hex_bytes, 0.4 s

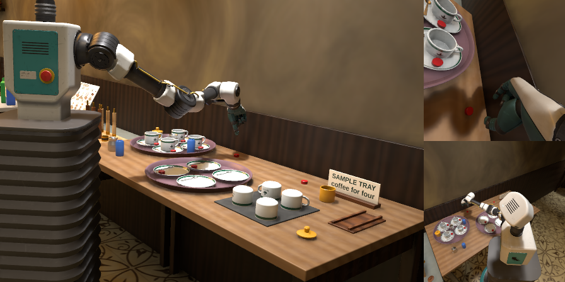R 132 406 2038, 26 96 -3, 8 1 100, 27, tips 15 18 124, 15 76 125, 7 43 74, -10 40 66, -21 39 60. Base. Camera 1320, 1 22 98, 100 -5 0

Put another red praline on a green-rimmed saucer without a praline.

7D97CD8117F6808802B8C8008008008008008008008008008008008008008008007F4802807
